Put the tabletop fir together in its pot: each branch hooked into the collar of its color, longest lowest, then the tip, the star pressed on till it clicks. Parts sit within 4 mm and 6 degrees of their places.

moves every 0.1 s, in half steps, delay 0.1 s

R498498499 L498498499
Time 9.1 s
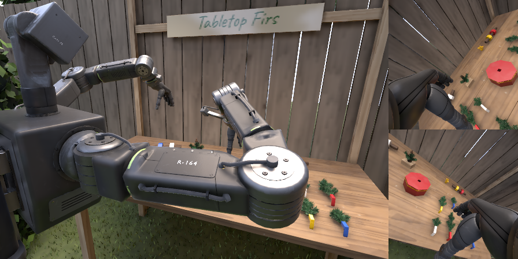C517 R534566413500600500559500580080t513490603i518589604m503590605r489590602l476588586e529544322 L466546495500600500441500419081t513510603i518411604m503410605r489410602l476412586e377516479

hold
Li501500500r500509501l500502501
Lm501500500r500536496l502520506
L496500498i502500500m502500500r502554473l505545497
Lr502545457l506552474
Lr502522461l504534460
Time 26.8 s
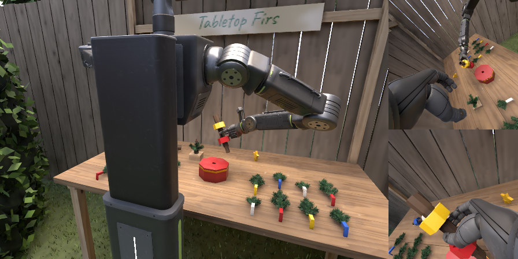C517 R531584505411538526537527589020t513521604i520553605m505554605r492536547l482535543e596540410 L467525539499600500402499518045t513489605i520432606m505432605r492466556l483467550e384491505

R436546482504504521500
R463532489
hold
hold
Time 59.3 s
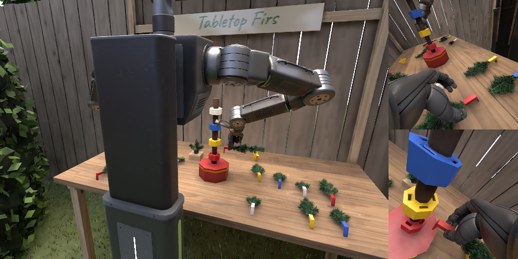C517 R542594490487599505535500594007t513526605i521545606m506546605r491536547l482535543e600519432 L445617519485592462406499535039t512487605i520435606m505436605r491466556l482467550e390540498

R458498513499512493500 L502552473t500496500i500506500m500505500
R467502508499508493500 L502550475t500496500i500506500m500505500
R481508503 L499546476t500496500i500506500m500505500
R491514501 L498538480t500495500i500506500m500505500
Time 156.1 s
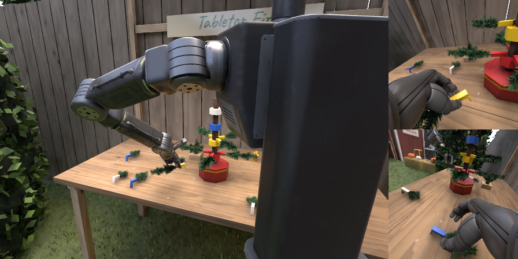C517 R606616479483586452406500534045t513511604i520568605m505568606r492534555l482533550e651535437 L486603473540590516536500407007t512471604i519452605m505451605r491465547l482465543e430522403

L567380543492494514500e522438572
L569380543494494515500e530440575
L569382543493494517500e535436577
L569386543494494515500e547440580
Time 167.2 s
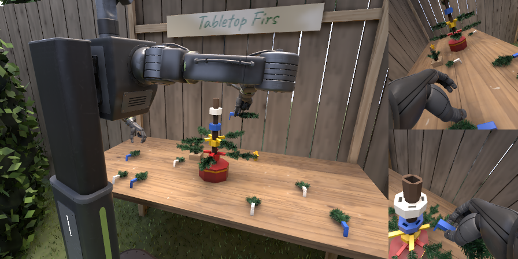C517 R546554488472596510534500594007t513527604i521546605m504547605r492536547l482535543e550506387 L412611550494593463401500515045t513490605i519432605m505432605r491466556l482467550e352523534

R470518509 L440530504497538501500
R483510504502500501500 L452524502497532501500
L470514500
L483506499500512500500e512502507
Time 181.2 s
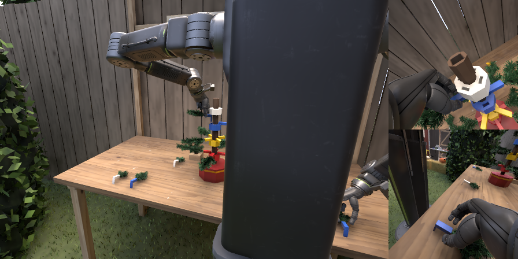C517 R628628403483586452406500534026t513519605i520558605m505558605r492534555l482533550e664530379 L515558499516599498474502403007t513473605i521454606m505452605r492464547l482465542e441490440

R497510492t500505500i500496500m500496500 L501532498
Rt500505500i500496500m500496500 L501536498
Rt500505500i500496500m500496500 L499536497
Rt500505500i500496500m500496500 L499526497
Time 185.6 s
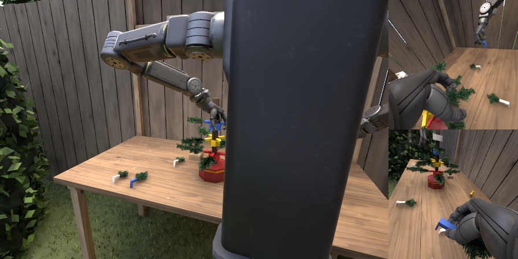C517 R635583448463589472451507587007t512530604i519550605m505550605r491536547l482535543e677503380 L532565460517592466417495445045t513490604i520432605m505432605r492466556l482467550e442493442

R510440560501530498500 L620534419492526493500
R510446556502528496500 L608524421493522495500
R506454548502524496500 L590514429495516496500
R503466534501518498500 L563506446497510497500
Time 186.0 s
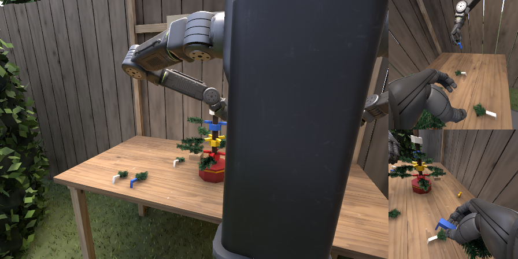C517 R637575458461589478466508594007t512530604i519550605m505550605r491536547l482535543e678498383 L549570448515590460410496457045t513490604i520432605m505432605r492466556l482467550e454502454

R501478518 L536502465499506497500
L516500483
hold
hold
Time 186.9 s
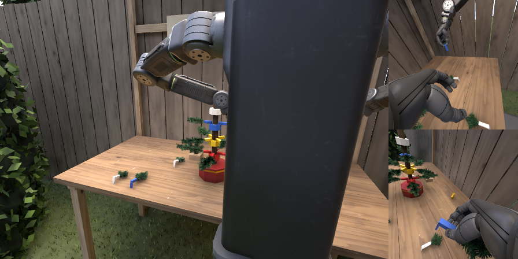C517 R637571461459589481472508596007t512530604i519550605m505550605r491536547l482535543e676497383 L556571443514590458408496461045t513490604i520432605m505432605r492466556l482467550e457505456

B491520491
B488526488
B486532485
B484537483
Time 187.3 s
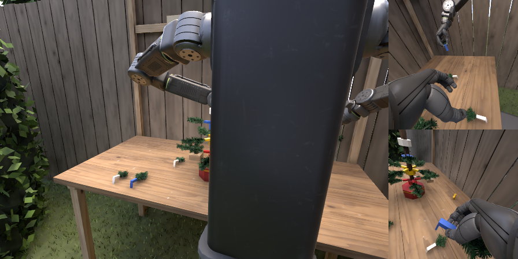C517 R630571457459589482475508596007t512530604i519550605m505550605r491536547l482535543e665497377 L547571442513590458407496463045t513490604i520432605m505432605r492466556l482467550e448505458

L498500499 B481542481
B479547479
B478551477
B476555475
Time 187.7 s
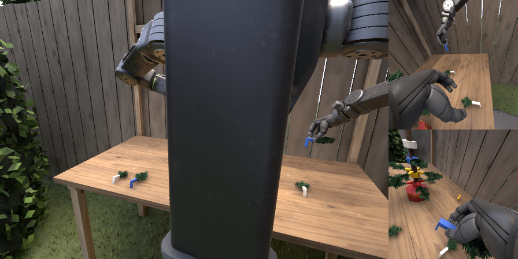C517 R615571451458589484480508598007t512530604i519550605m505550605r491536547l482535543e644497369 L532571440510590457405496469045t513490604i520432605m505432605r492466556l482467550e433505463

B474558473
B473561472
B473564471
B472566470
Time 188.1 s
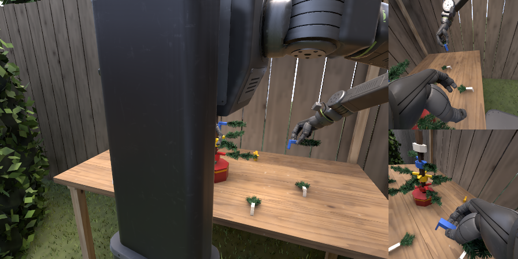C517 R591571443457589488489508599007t512530604i519550605m505550605r491536547l482535543e616497360 L507571440507590457403496478045t513490604i520432605m505432605r492466556l482467550e413505471

B471567469
B471568469
B471569469
B470568469
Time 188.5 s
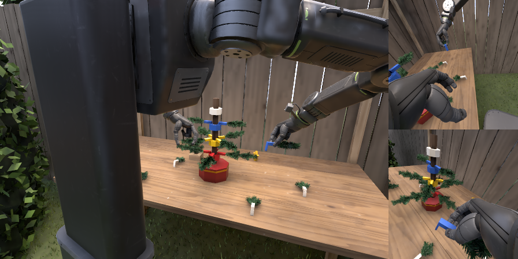C517 R569571439456589492497508600007t512530604i519550605m505550605r491536547l482535543e584497353 L486571442503590456401496486045t513490604i520432605m505432605r492466556l482467550e392505482

B471567469
Rt500513496i500493498 B472566470
B472564471
B473562472
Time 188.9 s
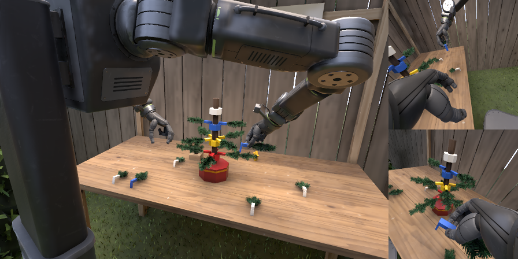C517 R545571435455589496507508599007t512530604i520549605m505550605r491536547l482535543e552497348 L462571447499590456400496495045t513490604i520432605m505432605r492466556l482467550e372505494

B474559473
B476555474
Rt502514495i499495498 B478551476
B479548479
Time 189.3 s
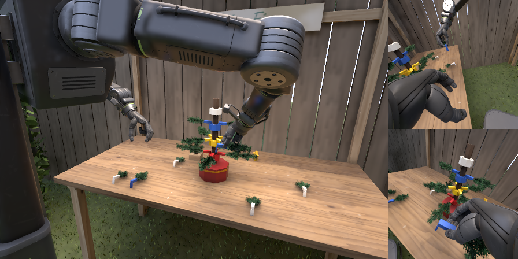C517 R523571434455590499514508599007t511529604i520549605m505550605r491536547l482535543e524497347 L441571452496590456400497503045t513490604i520432605m505432605r492466556l482467550e357505506

B481543481
B483538483
B486532485
B488527487
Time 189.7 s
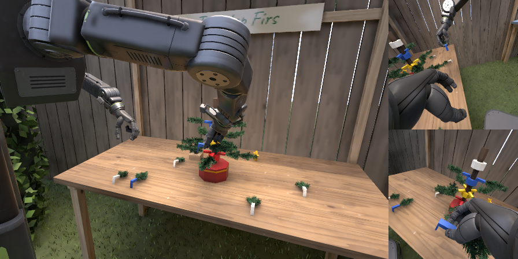C517 R508571435455590502520508598007t512530604i520549605m505550605r491536547l482535543e505497347 L427571457493590456400497508045t513490604i520432605m505432605r492466556l482467550e346505515

B490521490
B493515493
B496509496
hold
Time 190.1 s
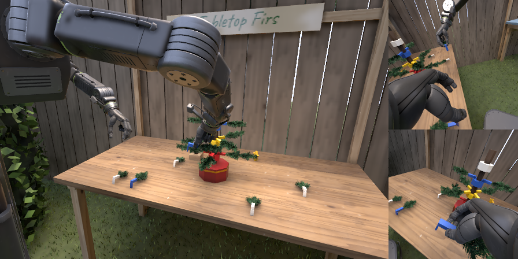C517 R501571435456590503523508597007t512530604i520549605m505550605r491536547l482535543e497497347 L421571459492590457401497511045t513490604i520432605m505432605r492466556l482467550e342505519

hold
R501496498500502500500 L501502498
R502482505500510500500 L503512503500502500500
R505462513499518497500 L502526512498504499500
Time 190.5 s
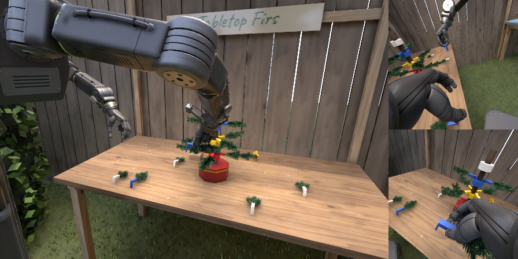C517 R501571435455589504524508597007t512530604i520549605m505550605r491536547l482535543e497496347 L421572460492590457401496511045t513490604i520432605m505432605r492466556l482467550e342505519

R509444525497530497500 L507542520498506499500
R514434534498540495500 L511556526498508499500
R518434540498546495500 L516566530498510499500
R519436542498550495500 L517570533496510498500
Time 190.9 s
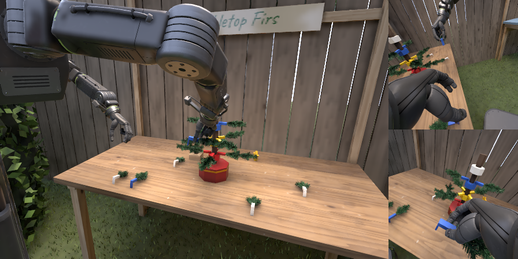C517 R503563439458590509539509592007t512530604i520549605m505550605r491536547l482535543e498490348 L422578462490589456401497515045t513490604i520432605m505432605r492466556l482467550e346506520

R520442545498550495500t503514495e510444534 L518570535496512498500
R520448547498552495500 L518570535496510498500
R519454549498552495500 L518570535499510497500
R518460551498552495500 L516570535499510497500
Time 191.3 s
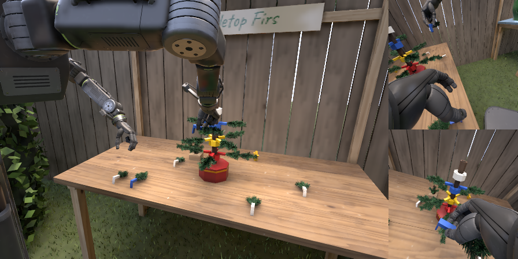C517 R507555446464592518562509578007t513530604i521549605m505550605r491536547l482535543e499482352 L425589468488588454402497521045t513490604i520432605m505432605r492466556l482467550e353510519

R520464551498552495500 L516570535498512499500
R522468552498552495500 L516570535496512498500
R521474550498552495500 L517570533496510498500
R519476549499552493500e504494564 L517570533497510497500
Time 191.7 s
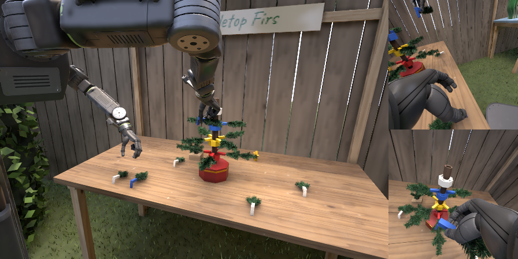C517 R510550455472593525581509558007t513530604i521550605m505550605r491536547l482535543e500481359 L428600473485587454404498527045t513490604i520432605m505432605r492466556l482467550e355520515

R518482546499552493500 L515570532499510497500
R516484545497552492500 L515568532499510497500
R515488543496552494500 L512560529498508499500
R511492541496552494500 L511548522498506499500
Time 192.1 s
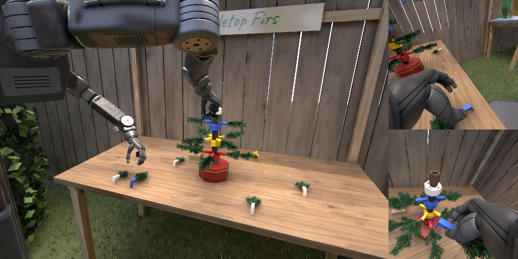C517 R514547462483594530594507534007t513530604i521550605m505550605r491536547l482535543e500481370 L431611479483587453406499533045t513490604i520432605m505432605r492466556l482467550e360529509

R510496539498552495500 L507530514
R508498533498552495500 L502516505
R508502529497552492500e484502580
R505506526496550494500e480498585
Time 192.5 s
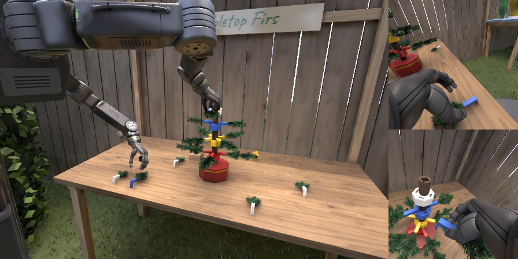C517 R516547468494595531600505506007t513530604i521550605m505549605r491536547l482535543e499482381 L432616481482586452406500534045t513490604i520432605m505432605r492466556l482467550e362532506

R502514522496550494500e476492585
R502520522496550494500e470490589
R504530523496544494500e467498586
R506536528498536495500e463500586 L499498497500502500500
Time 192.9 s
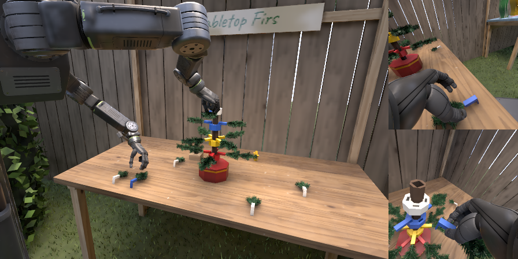C517 R517549472504595529598502479007t513530604i521550605m505549605r491536547l482535543e495480395 L432617481482586453406500534045t513490604i520432605m505432605r492466556l482467550e362532506

R509538530500524496500e465508574
R509532530e470514563
R507522520
hold
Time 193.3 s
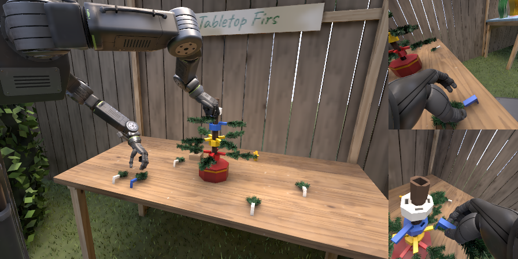C517 R519556478510596528594500466007t513530604i521550605m505549605r491536547l482535543e490482404 L432617481482586453406500535045t513490604i520432605m505432605r492466556l482467550e362532506

R501502503
R501498498500500500500t501513496i498493498
R499498497
hold
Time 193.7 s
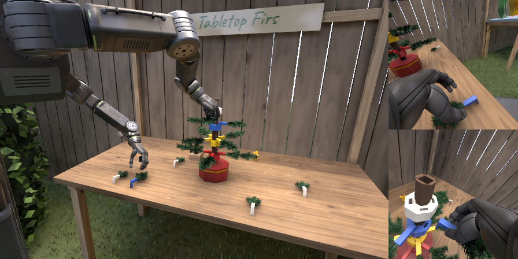C517 R519556478510595528594500466007t513529604i520550605m505549605r491536547l482535543e490482405 L432616481482586453406500535045t513490604i520432605m505432605r492466556l482467550e362532506

hold
hold
hold
R497498497
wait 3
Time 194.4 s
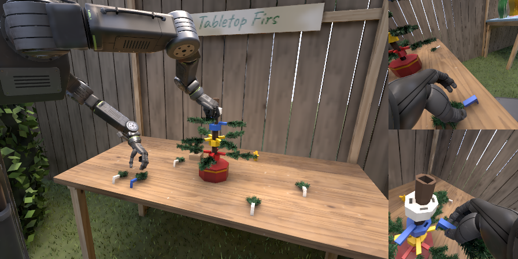C517 R519556478510596528594500466007t513529605i520549605m505549605r491536547l482535543e490482405 L432616481482586453406500535045t513490604i520432605m505432605r492466556l482467550e362532506

R506496522499496497500 L499512491t500495500i500505500m500505500
R513494542500492496500 L501528483501498498500
R513498542t500514495 L499542476t500495500i500505500m500505500e519524475
R508506527 L498550473t500496500i500505500m500505500
R503514510 L496548472t500496500i500505500m500505500
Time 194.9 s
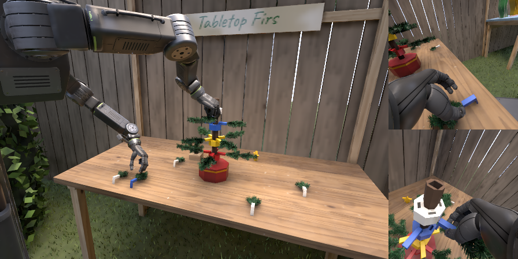C517 R521556484511596527595498469007t513529605i520549605m505549605r491536547l482535543e487484409 L432621479483586452406500535035t513485605i520437605m505437605r492466556l482467550e364535503

R500520500 L494542474t500496500i500504500m500505500
R500526496 L495534476t500496500i500504500m500505500
R499530497 L495528481t500496500i500504500m500505500
R499536497 L495518487t500496500i500504500m500505500
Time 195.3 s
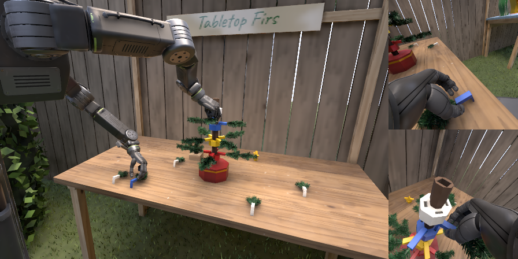C517 R521560484511595528595498470007t512529605i520549605m505549605r491536547l482535543e486487410 L431628475483586453406500535024t513480605i520443605m505444605r492466556l482467550e366539499

R499538497 Lt499495500i500504500m500505500
R499528497 Lt499495500i500504500m500505500
Lt500495500i500504500m500505500
Lt500495500i500505500m500505500
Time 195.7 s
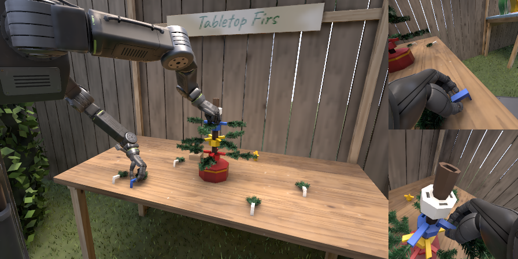C517 R521565484511595528595498469007t512529605i520549605m505549605r491536547l482535543e486491411 L431629474483586453406500534014t512475605i520447605m505449605r492466556l482467550e366540498

Lt500495500i500505500m500505500
Lt500500499i500505500m500500499
Lt500500499i500505500m500500499
Rt501511497i499495498m500495498 Lt500494498i499501499m500504498
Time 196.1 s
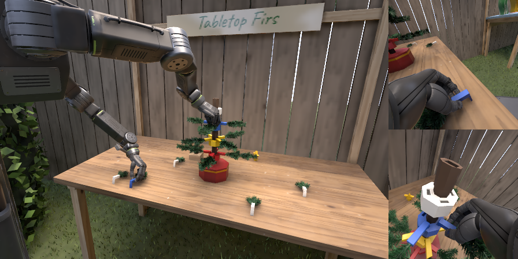C517 R521565484511595528595498469007t512529605i520549605m505549605r491536547l482535543e485491411 L431629474483586453406500534010t513474605i521452606m505451606r492466556l482467550e366540498

Rt500504499i500498499m500498499 L501496498t501487497i499503499m500507498r500500498l500500498
Rt500499500i500501500m500501500 L501488498t502481495i498504498m500509497
Rt500499500i500501500m500501500 L501472498i498507497m499509496r500500497
Rt500498500i500502500m500502500 L504452502l501500498
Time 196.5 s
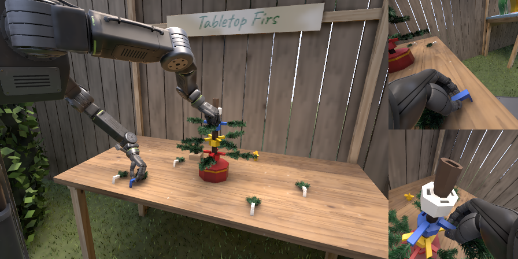C517 R521565484511595528595498469010t513528605i520550605m505550605r491536547l482535543e485491411 L431629474483587453406500535007t513472605i520451606m506452606r492466554l482467549e366539499

Rt500498500i500502500m500502500 L510432506503502499500m499510495r500500498
R500496496t500494500i500506500m500506500r500499501l500500501 L519418512503504499500r500500498l501500498
R497484492t500489499i500511500m500511500r500500503l501498502 L527410518505506498500e504444547
R496470483t500485499i500515500m500516500r500500504l500499504 L533408520505506498500r500500498l500500498e512442544
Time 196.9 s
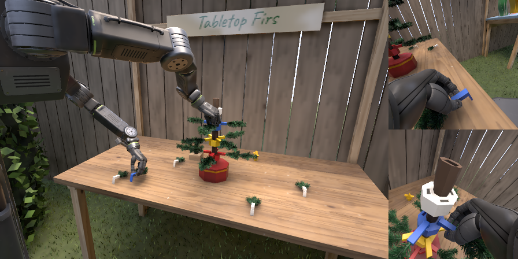C517 R521565484511595528595498470018t512524605i520554605m505554605r491536548l482535543e486490411 L433619475483587454407500536007t513472605i519452605m506452606r492467552l483467547e364532506

R492448467500496500500m500512500r500499502l500499503e524452467 L538406522506508496500e516442539
R490434446502492501500t500493500r500498504e537434442 L538406524506508496500t501484494r500500498l500500498e518446535
R488430417501480503500l500500503 L538406524506508496500
R484440392500468504500r500499504 L540406525506508496500
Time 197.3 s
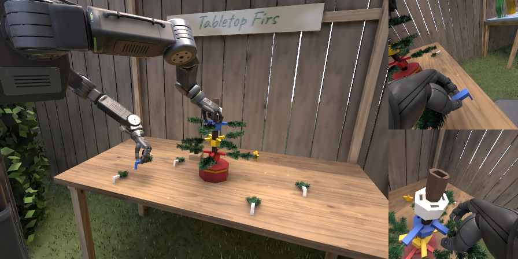C517 R520557480511595529596498472044t512511604i520568605m505568605r492534552l482533546e491481403 L439605480483589458408501539007t513472605i519452605m506452606r492467550l483467545e365523512

R478464374501458507500r500500502 L540406523505508498500r499499499l500499499
R468488368501452507500r500500502e547480333 L540406523507510499500
R456516370503448508500l501500501e535510335 L540406523507510499500
R446540374503448508500e523538339 L540408525508510497500
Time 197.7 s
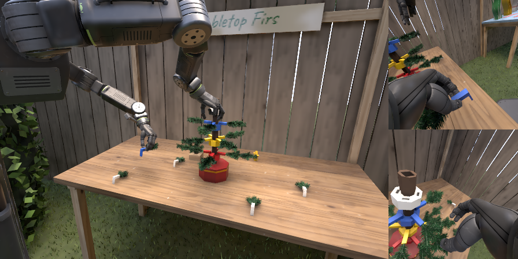C517 R517552461502595531600500493045t512511604i520568605m505568605r492534555l482533549e499476379 L445590484482591462410501543007t513472605i519452605m506452606r492466548l482466544e368515516

R437564385501448507500e511552357 L540408525506508496500i499506498r500499499l500499499
R429582393501450507500e498568372 L539408527506508496500
R427596403501452507500e490576392 L539406527506508496500
R424604411501456507500e486570408 L539406527506508496500
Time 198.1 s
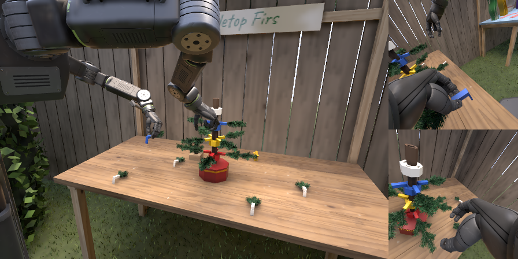C517 R507562444490595530598503520045t512511604i520568605m505568605r492534556l482533550e500485358 L451576488482592466412501548007t513472605i519452605m506452606r492465548l482465543e371508518

R424610417502456505500e481572421 L540406525508508497500
R424612421502458505500e478568433 L540408525508508497500
R424614421502458505500 L540408525508510497500
R425614424502458505500 L539406527506510496500
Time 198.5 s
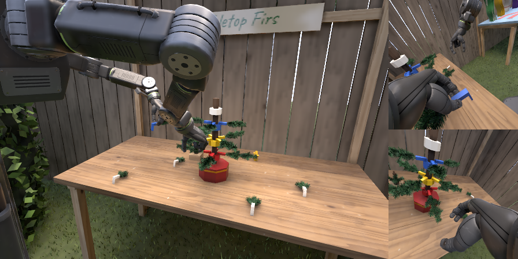C517 R496579431481594528590506543045t512511604i520568605m505568605r492534556l482533550e497496346 L458562492483594470414501551007t513472605i519452605m506452606r492465547l482465543e376501519

R427614420502456505500 L537406526506510496500t500485495i500506498m498510495r500499499e540458497
R429608421502456505500 L538410524506508496500e541456495
R437592427502460505500 L532420522506506496500
R450574438502468505500 L525434517505506498500
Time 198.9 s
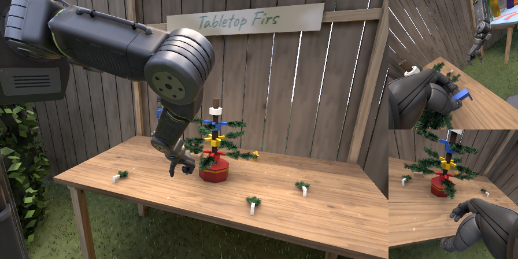C517 R483598418472593523576507564045t512511604i520568605m505568605r492534556l482533550e493505340 L465546497483595475417500556007t513472605i520452605m504453606r492464547l482465543e381495518

R465546458500478504500 L515456511
hold
hold
hold
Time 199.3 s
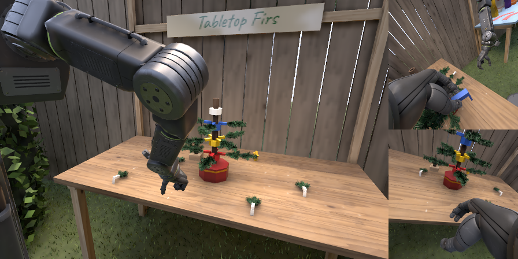C517 R479604413468592520570508571045t512511604i520568605m505568605r492534556l482533550e491507338 L467541498483596476418500558007t513472605i521452605m504453606r492464547l482465543e383492518

R498500499
R498500499
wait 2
R497500501 L496500500
R497500503
hold
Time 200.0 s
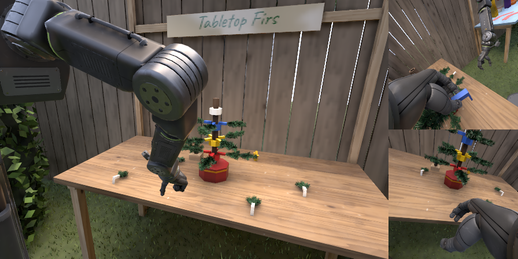C517 R479605413468592520569509571045t512511604i520568605m505568605r492534556l482533550e491508338 L467541498483596476418500558007t513472605i521452605m504453606r492464547l482465543e383492518

hold
hold
R498498499 L496498498
B504497502
